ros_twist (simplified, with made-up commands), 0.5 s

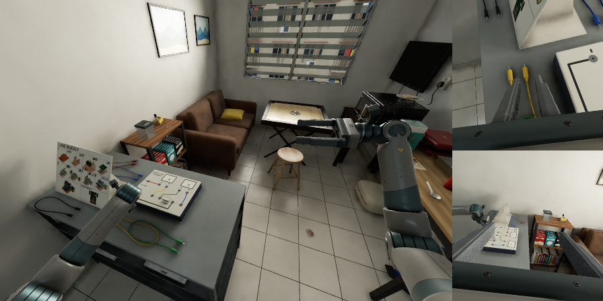R 647 -342 472, 46 88 -16, 89 -46 2, 128. L 661 453 65, 30 52 -80, 86 -51 0, 28. Base. Camera 143 -10 768, 81 -8 -59, -10 -99 0

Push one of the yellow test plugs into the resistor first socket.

right_twist: {linear: {x: 0.000, y: 0.000, z: 0.000}, angular: {x: 0.00, y: 0.00, z: 0.00}}
right_gripper: {position: 0.128}
left_twist: {linear: {x: 0.024, y: 0.059, z: -0.049}, angular: {x: -0.01, y: 0.01, z: 0.09}}
left_gripper: {position: 0.028}
cmd_vel: {linear: {x: 0.000, y: 0.000}, angular: {z: 0.000}}
